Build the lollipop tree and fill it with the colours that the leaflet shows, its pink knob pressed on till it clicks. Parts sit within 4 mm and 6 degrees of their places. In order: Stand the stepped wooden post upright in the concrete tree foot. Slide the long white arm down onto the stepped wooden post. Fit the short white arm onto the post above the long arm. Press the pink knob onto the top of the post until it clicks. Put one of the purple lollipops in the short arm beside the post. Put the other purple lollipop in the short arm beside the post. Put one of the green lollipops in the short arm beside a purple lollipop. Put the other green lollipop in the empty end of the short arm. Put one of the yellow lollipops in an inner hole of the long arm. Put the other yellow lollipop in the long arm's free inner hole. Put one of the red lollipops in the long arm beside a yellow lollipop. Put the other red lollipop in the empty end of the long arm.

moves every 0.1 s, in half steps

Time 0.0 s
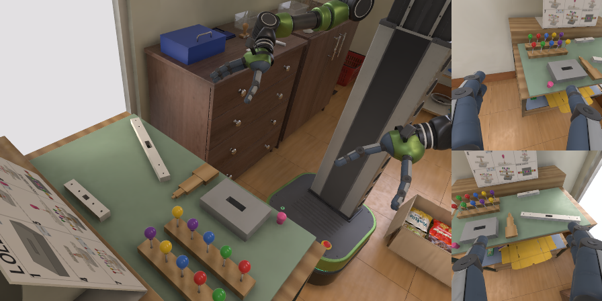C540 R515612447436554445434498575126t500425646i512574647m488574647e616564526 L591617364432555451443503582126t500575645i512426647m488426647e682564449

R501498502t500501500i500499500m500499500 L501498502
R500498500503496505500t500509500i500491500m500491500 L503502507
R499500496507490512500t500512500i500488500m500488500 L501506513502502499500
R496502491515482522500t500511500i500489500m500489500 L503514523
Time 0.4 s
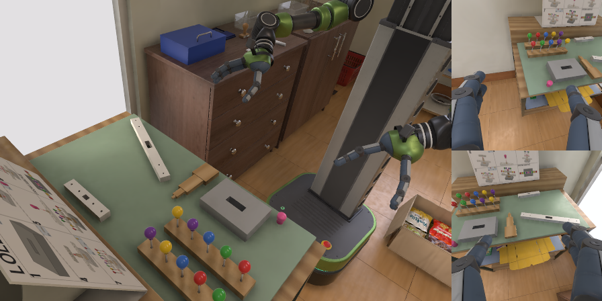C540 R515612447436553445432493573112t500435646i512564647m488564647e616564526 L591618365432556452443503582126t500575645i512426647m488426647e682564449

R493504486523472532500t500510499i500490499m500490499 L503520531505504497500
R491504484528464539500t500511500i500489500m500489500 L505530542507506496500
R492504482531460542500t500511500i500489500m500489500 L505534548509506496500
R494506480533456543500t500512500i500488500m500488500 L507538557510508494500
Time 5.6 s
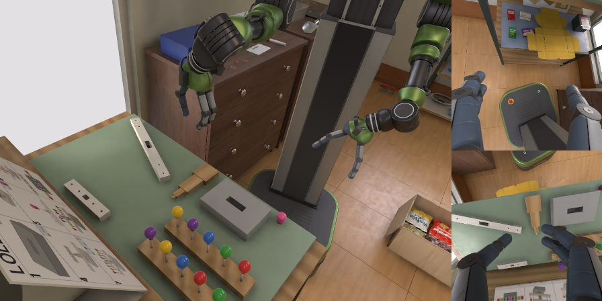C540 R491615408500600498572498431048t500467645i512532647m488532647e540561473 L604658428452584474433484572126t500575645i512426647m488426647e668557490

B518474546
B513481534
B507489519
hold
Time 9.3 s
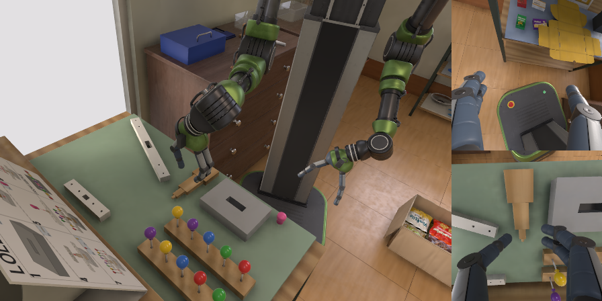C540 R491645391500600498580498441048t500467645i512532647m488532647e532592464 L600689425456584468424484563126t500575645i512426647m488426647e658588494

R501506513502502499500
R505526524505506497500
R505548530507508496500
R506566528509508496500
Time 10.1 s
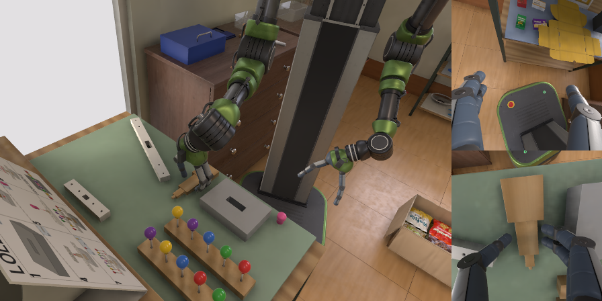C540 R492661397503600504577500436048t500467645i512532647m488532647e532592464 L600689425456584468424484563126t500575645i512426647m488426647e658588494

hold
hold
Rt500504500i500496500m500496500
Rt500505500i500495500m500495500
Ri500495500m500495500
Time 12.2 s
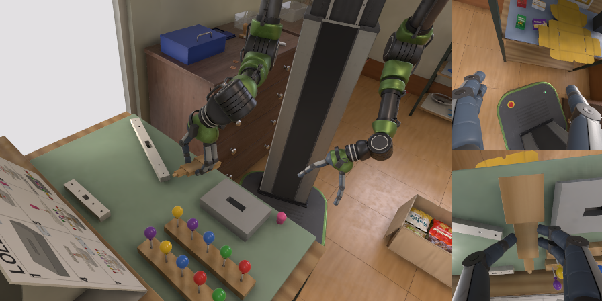C540 R494645396484597481577500436030t500476644i512523646m488523646e537595477 L600689425455584468424484563126t500575645i512426647m488426647e658588494

R520450494465500529500
R525452491465500529500
R529456488463500528500
R534460485463500528500
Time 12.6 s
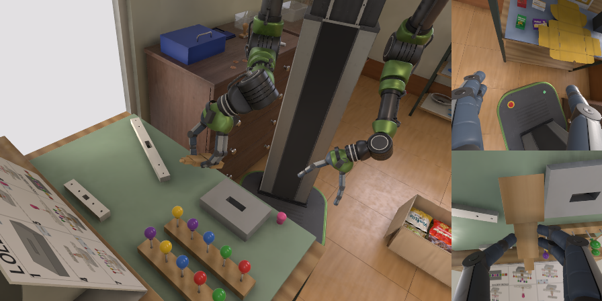C540 R498636394467586461576500436030t500476644i512523646m488523646e541596488 L600689425455584468424484563126t500575645i512426647m488426647e658588494

R539468482463500528500
R543474481465500529500
R548482478465500529500
R549488476465500529500
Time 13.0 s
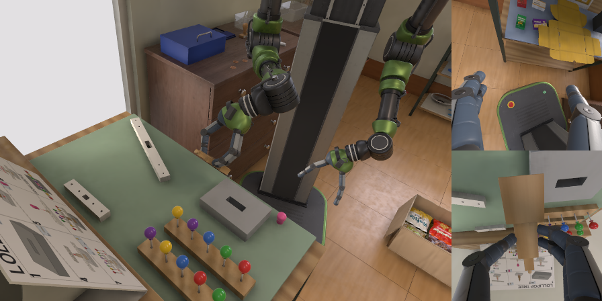C540 R505631390452568444576501435030t500476644i512523646m488523646e541596495 L600689425455584468424484563126t500575645i512426647m488426647e658588494

R549494474463500528500
R549498474463500528500
R549500474463500528500
R549500474465500529500
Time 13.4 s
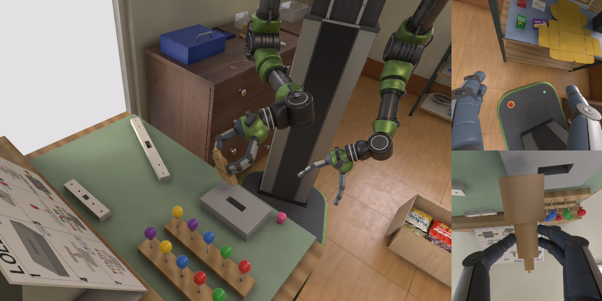C540 R513630384442544432576500435030t500476644i512523646m488523646e540596495 L600689425455584468424484563126t500575645i512426647m488426647e658588494

R549502474465500527500
R549506474465500527500
R545514475465500527500
R540520478467500525500
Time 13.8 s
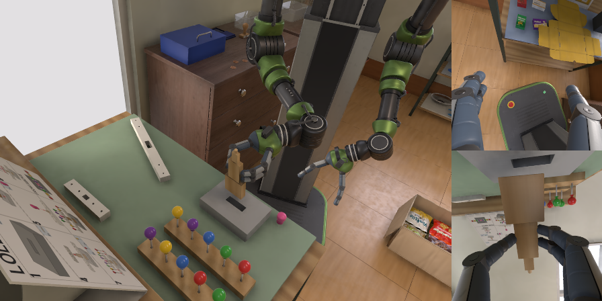C540 R521632379436518426576500435030t500476644i512523646m488523646e541596488 L600689425455584468424484563126t500575645i512426647m488426647e658588494

R526524485475498519500
R514524493483498512500
R504516499
R502506500497500503500
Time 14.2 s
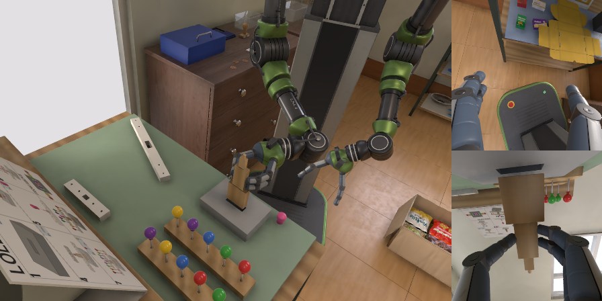C540 R524635378435506424576500435030t500476644i512523646m488523646e544596481 L600689425455584468424484563126t500575645i512426647m488426647e658588494

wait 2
R500500502
hold
R500504502500498500500
R500508502501496502500
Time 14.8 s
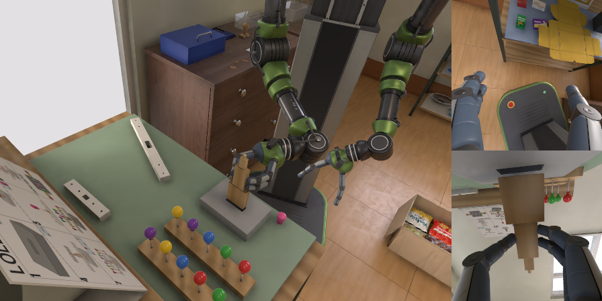C540 R524635378435505424576500435030t500476644i512523646m488523646e544596481 L600689425455583468424484563126t500575645i512426647m488426647e658588494

R500512502
R500512502
R500512500
R500512500
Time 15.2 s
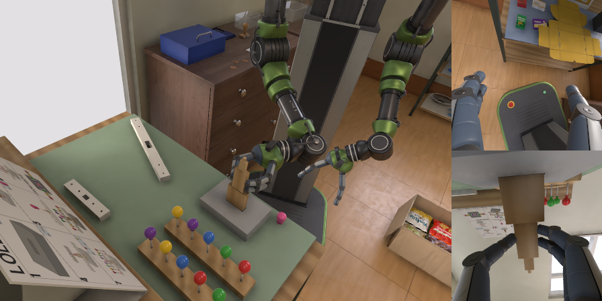C540 R524637378436505423577501436030t500476644i512523646m488523646e544596480 L600689425455583468424484563126t500575645i512426647m488426647e658588494

R500512502
R500512502t500523492i500480493m500480493
R501512502
R501512502
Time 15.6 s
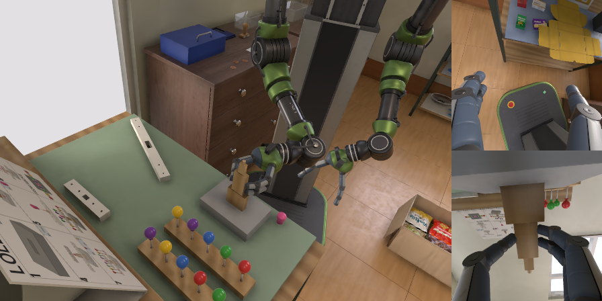C540 R524640378436505423577501436030t500476644i512523646m488523646e545595479 L600689425455583468424484563126t500575645i512426647m488426647e658588494

R500510502
R500510500
R500512500
R500512502
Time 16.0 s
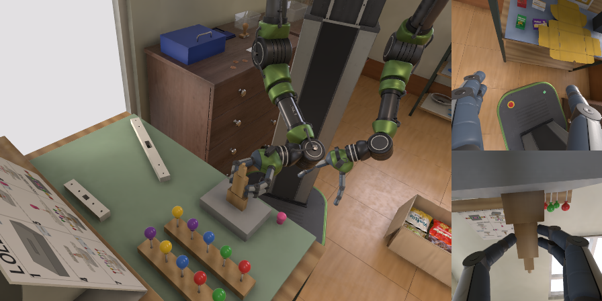C540 R524642377436505423577501436030t500476644i512523646m488523646e546595478 L600689425455583468424484563126t500575645i512426647m488426647e658588494

R500512502
R500510502
hold
R500504502
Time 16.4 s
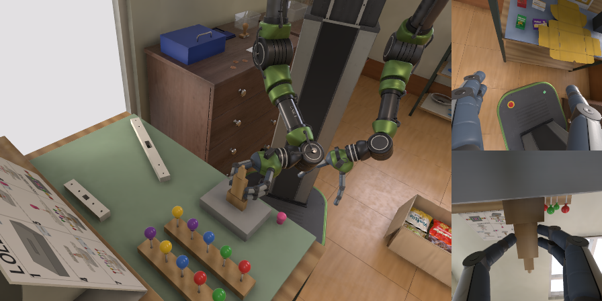C540 R524644378436505423577501436030t500476644i512523646m488523646e546595477 L600689425455583468424484563126t500575645i512426647m488426647e658588494

R500498502
hold
hold
R500500500
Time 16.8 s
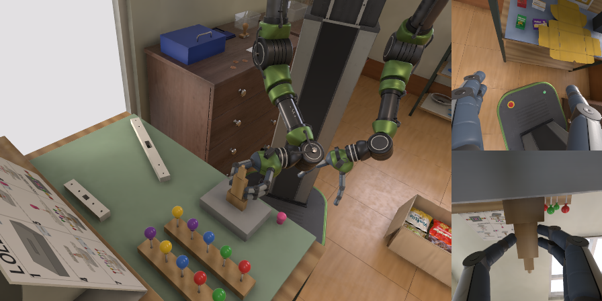C540 R524644378436505423577501436030t500476644i512523646m488523646e546595477 L600689425455583468424484563126t500575645i512426647m488426647e658588494

hold
hold
Rt500518494i500485495m500485495
Rt500506499i500495499m500495499
Rt500499500i500501500m500501500
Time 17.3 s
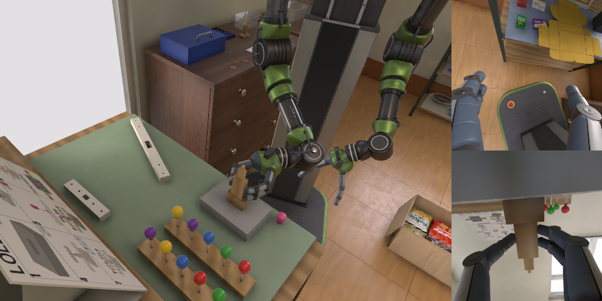C540 R524644378436505423577501436030t500476644i512523646m488523646e546595477 L600689425455583468424484563126t500575645i512426647m488426647e658588494

Rt500498500i500502500m500502500
Rt500497500i500503500m500503500
Rt500496500i500504500m500504500
Rt500493500i500506500m500507500
Rt500495500
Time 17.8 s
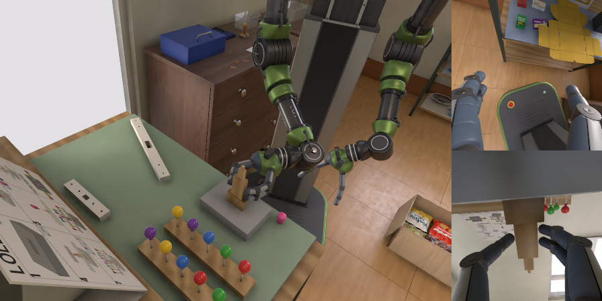C540 R524644377436505423577501436039t500471645i512527647m488527647e546595477 L600689425455583468424484563126t500575645i512426647m488426647e658588494

hold
Ri500502500
R501498504t500500501
R509490514
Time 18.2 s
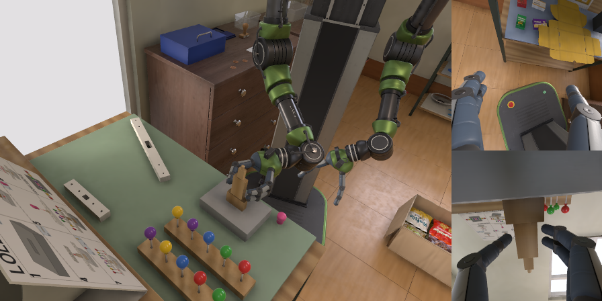C540 R524644378436505423577501436048t500467645i512532647m488532647e546595477 L600689425455583468424484563126t500575645i512426647m488426647e658588494

R516482526
R518478537510500500500
R511478542520500501500
R491482547531500499500
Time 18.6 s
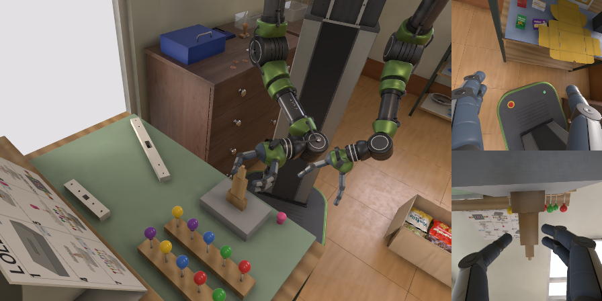C540 R527640384436511424577506437048t500467646i512532647m488532647e544596483 L600689425455583468424484563126t500575645i512426647m488426647e658588494

R472486549539498501500t500501500
R456492549543498502500t500505499i500497500m500497500
R446498545545496502500t500501500i500498500m500498500
R443502540545496500500t500505499i500496499m500496499
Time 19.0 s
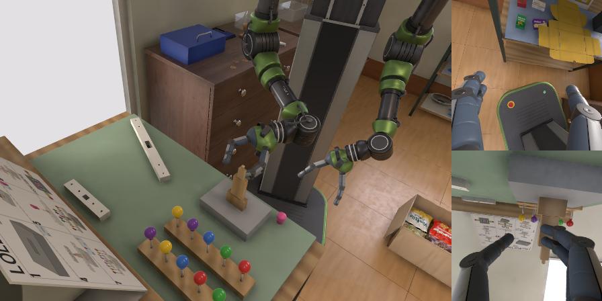C540 R521639391438529427578520441044t500470645i512530647m488531647e538596495 L600689425455583468424484563126t500575645i512426647m488426647e658588494

R442504538545494500500t500499500i500499500m500499500
R440504536543494500500
R439506535543492500500i500501500
R439506535544492498500i500501500
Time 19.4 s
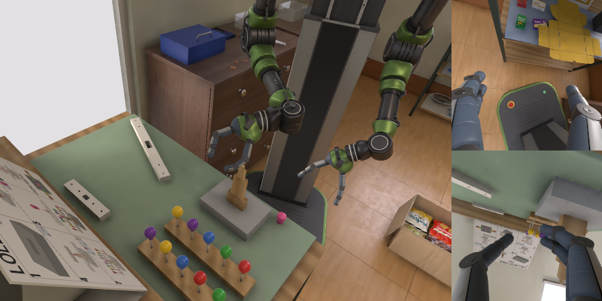C540 R509641399442551437581536454043t500469645i512529646m488530647e537595505 L600689425455583468424484563126t500575645i512426647m488426647e658588494

R439506535544490498500
R440504536544488498500
R440506536544488498500
R441506534542488495500
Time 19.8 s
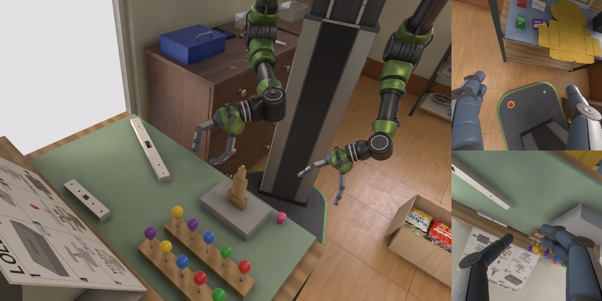C540 R499643406447568449585544471044t500469645i512530646m488530647e539593512 L600689425455583468424484563126t500575645i512426647m488426647e658588494

R439506533542486495500
R439506533542484495500
R439506533541484493500
R439506533541484493500
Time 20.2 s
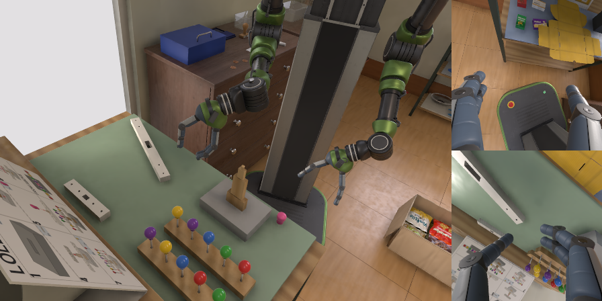C540 R488644412455582464589544490044t500469645i512530646m488530647e545593514 L600689425455583468424484563126t500575645i512426647m488426647e658588494

R439506533541484491500
R439506533541482491500
R437506533540480489500
R437506533540480489500
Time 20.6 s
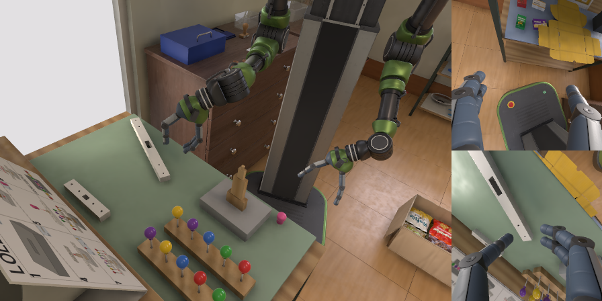C540 R479646418464591479592539508044t500469645i512530646m488530647e550594509 L600689425455583468424484563126t500575645i512426647m488426647e658588494

R437506533538480488500
R439506533538480486500
R439508535539480484500
R439510533539478484500
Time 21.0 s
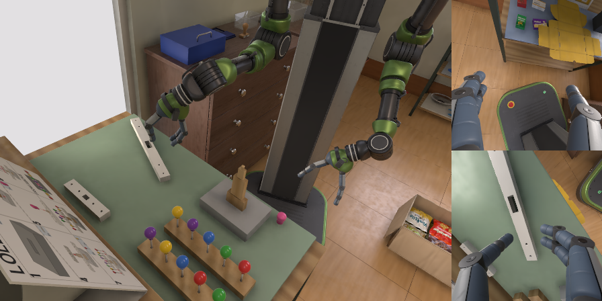C540 R468647424474597497593526527044t500469645i512530646m488530647e549595501 L600689425455583468424484563126t500575645i512426647m488426647e658588494

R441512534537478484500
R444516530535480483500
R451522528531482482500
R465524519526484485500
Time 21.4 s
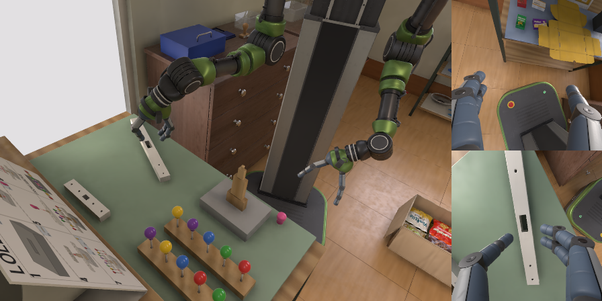C540 R458650430484598515590508543044t500469645i512530646m488530647e543596491 L600689425455584468424484563126t500575645i512426647m488426647e658588494

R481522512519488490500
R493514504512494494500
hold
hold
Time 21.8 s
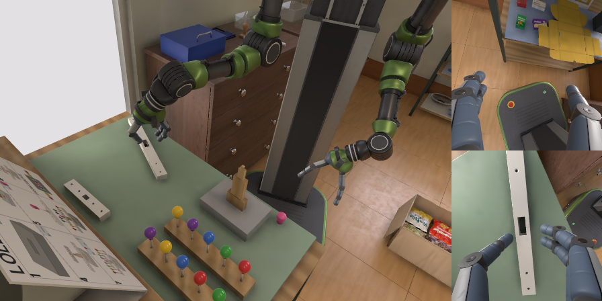C540 R455654432489597523588499548044t500469645i512530646m488530647e539596488 L600689425456584468424484563126t500575645i512426647m488426647e658588494

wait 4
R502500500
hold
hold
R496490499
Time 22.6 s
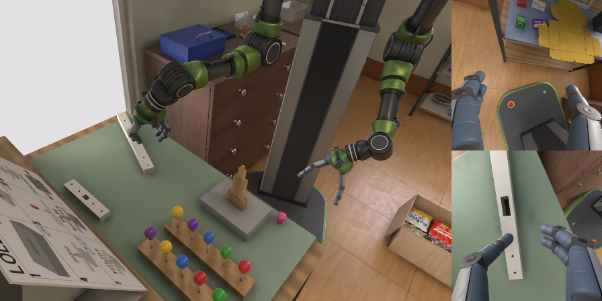C540 R456654432488597523588499547044t500469645i512530646m488530647e539596488 L600689425456584468424484563126t500575645i512426647m488426647e658588494

R486480497500498500500
R470480489
R458488486500498502500
R460502487500498502500
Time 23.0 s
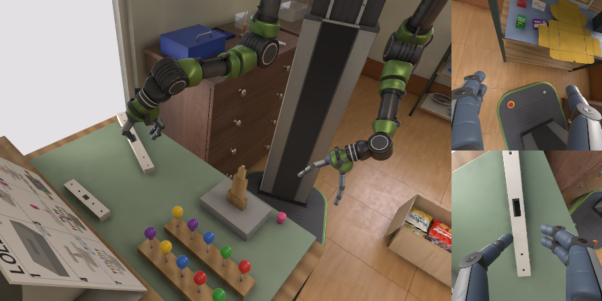C540 R450651430488597523587500549044t500469645i512530646m488530647e536596485 L600689425455584468424484563126t500575645i512426647m488426647e658588494

R470512489
hold
hold
R501500502
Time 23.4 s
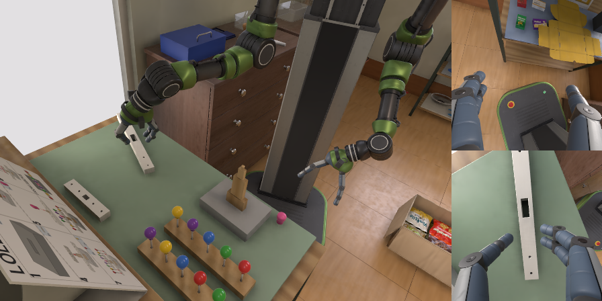C540 R447653429487597523587500549044t500469645i512530646m488530647e533596483 L600689425456584468424484563126t500575645i512426647m488426647e658588494

hold
hold
R500510500
R500522502500498500500
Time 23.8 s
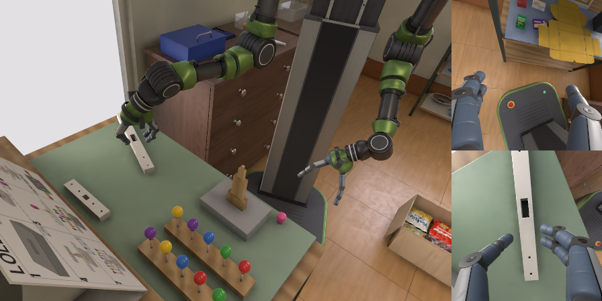C540 R447653429487597522587500549044t500469645i512530646m488530647e533596483 L600689425456584468424484563126t500575645i512426647m488426647e658588494

R500534502
R501538502
R502532500
R502524500
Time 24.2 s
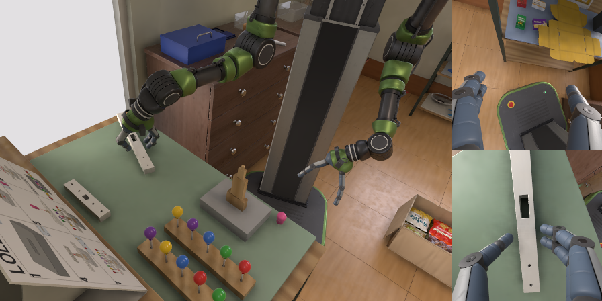C540 R447660429487597522587500550044t500469645i512530646m488530647e533596482 L600689425456584468424484563126t500575645i512426647m488426647e658588494

hold
hold
hold
R501500502t500504500i500496500m500496500
Rt500505500i500495500m500495500
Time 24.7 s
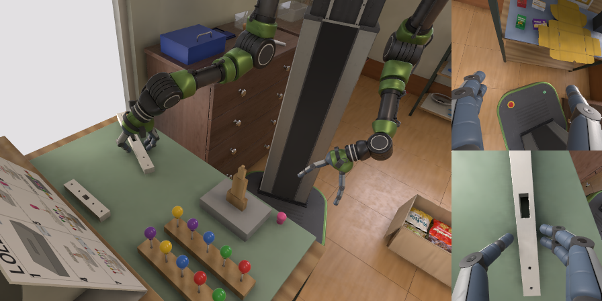C540 R447661429487597522587500550041t500471645i512529646m488528647e533596482 L600689425456584468424484563126t500575645i512426647m488426647e658588494

Rm500495500
Rt500505500i500496500m500495500
Rt500505500i500496500m500495500
Ri500496500m500495500
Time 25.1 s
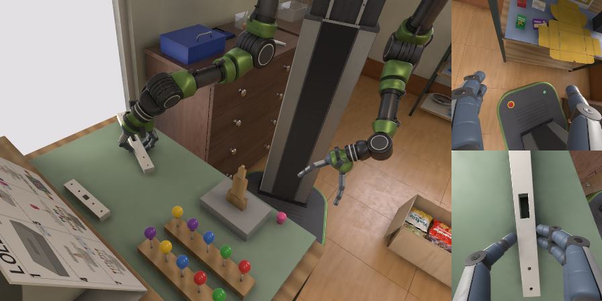C540 R447661429487597522587500550029t500477645i512523646m488523647e533596482 L600689425456584468424484563126t500575645i512426647m488426647e658588494

Rt500504500i500496500m500495500
Rt500499500i500496500m500500499
Rt500505498i500497499m500496498
Rt500515494i500490496m500488496
R500498500t500525489i500483494m500481494
Rt500526488i500480493m500479493
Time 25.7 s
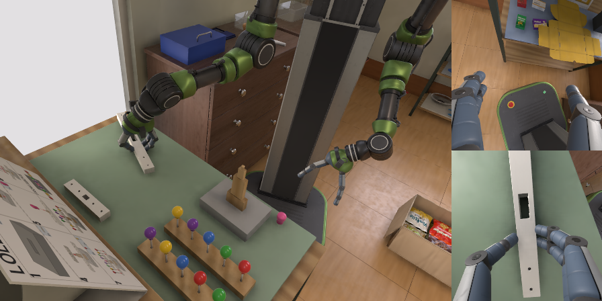C540 R447662429487597522587500550025t500479644i512521646m488521646e533596482 L600689425456584468424484563126t500575645i512426647m488426647e658588494

R502494500i500480493
R502480500i500480492m500479492
R502462500
R509440496500498500500t500524490
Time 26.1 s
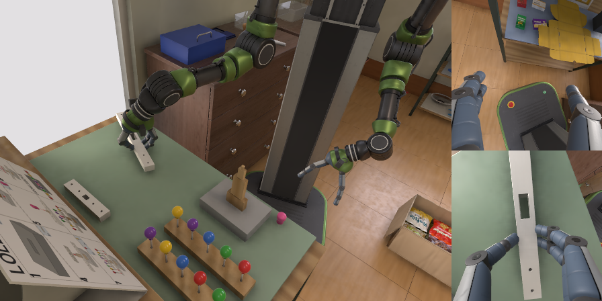C540 R447659429487597522587500550024t500480644i512521646m488521646e533596483 L600689425456584468424484563126t500575645i512426647m488426647e658588494

R521426488500496500500
R546418472500494500500
R570416455500490500500
R589420443500490500500
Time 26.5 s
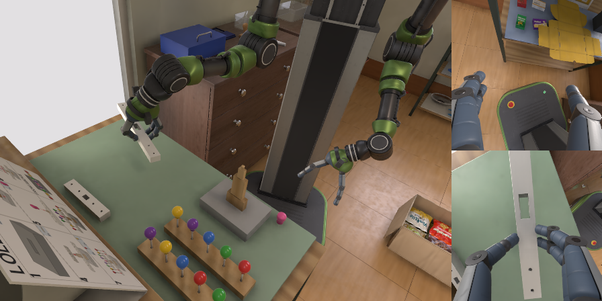C540 R453645424486597522585500553024t500480644i512521646m488521646e536596484 L600689425456584468424484563126t500575645i512426647m488426647e658588494

R597426436500488500500
R599432435500490500500
R600434433500490498500
R602434433500490498500
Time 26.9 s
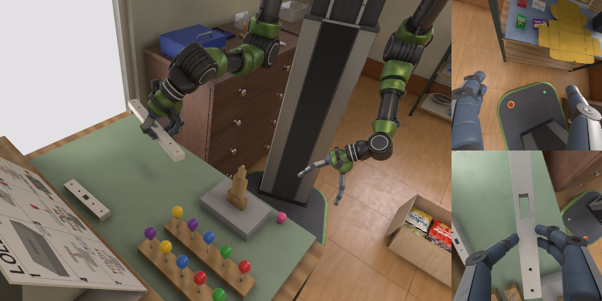C540 R470633412484597520581501558024t500480644i512521646m488521646e537596483 L600689425456584468424484563126t500575645i512426647m488426647e658588494

R602434433500488498500
R600432433500488500500
R600432433500488500500
R602434431500490500500
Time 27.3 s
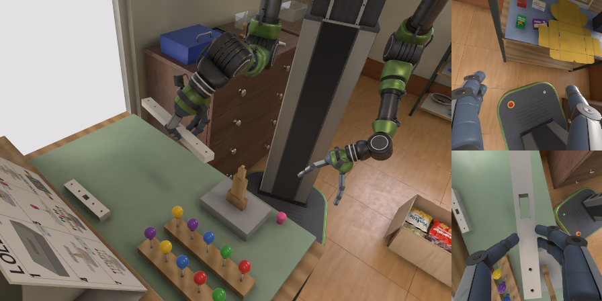C540 R488621399483597519577501564024t500480644i512521646m488521646e537595477 L600689425456584468424484563126t500575645i512426647m488426647e658588494

R602436431500490498500
R602440431500490498500
R604444432500488498500
R606448430500488500500
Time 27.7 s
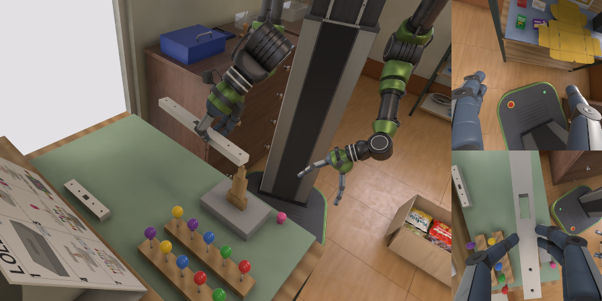C540 R503612388482597519573500568024t500480644i512521646m488521646e538593466 L600689425456584468424484563126t500575645i512426647m488426647e658588494

R607456428500490500500
R607470428500490500500
R604490432500490498500
R586524446500490498500
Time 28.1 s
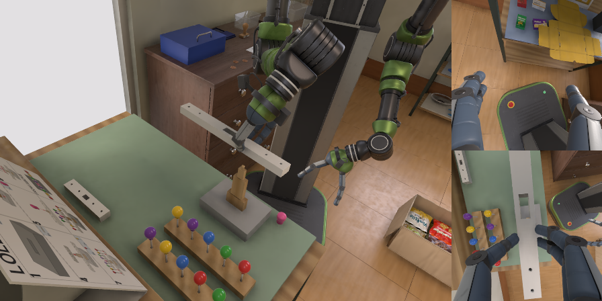C540 R524605373481597517567500574024t500480644i512521646m488521646e543589453 L600689425456584468424484563126t500575645i512426647m488426647e658588494

R562552463500492500500
R533564483498494500500
R512556494t500523490i500479491
R501536502
